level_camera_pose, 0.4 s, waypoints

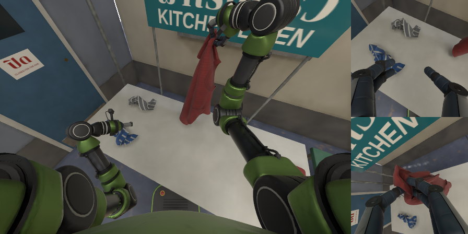R 164 213 545, -6 71 70, 75 50 -44, 0, tips 0 -13 143, 12 2 146, -12 3 145. L -298 573 356, 1 77 64, 100 0 -1, 60, tips 0 40 145, 12 -38 146, -12 -38 147. Base. Head 0 55. Camera 1693, 0 82 57, 100 0 0
R541553386494571570575550456000t500500500i500500500m500500500 L425643339501577564600500499060t500500500i500500500m500500500 B500500500 E500500

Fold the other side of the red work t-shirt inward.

R542553387494571570575550456000t500528483i500476485m500479488 L426643339500577564600500499060 B492515483 E500499
